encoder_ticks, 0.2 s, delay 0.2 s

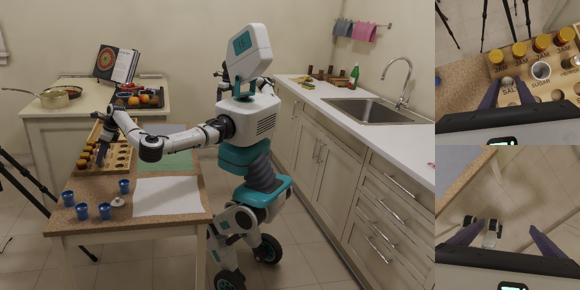R joints 98 56 -66 116 -71 115 -114, 362 -250 140, 0 0 -100, 0 -100 0, 128. L joints 99 84 -87 99 -105 88 53, 463 556 58, 29 24 -93, 65 -76 0, 43. Torso joints 205. Base. Camera -699 1171 744, 56 -71 -44, -77 -63 4
3165,2684,1302,3373,1245,3360,750,128,3176,3008,1053,3170,852,3053,2655,43,205,0,0,2048

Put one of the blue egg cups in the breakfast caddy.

3165,2684,1302,3373,1245,3360,750,128,3201,2997,1083,3156,862,3104,2639,43,205,0,0,2048
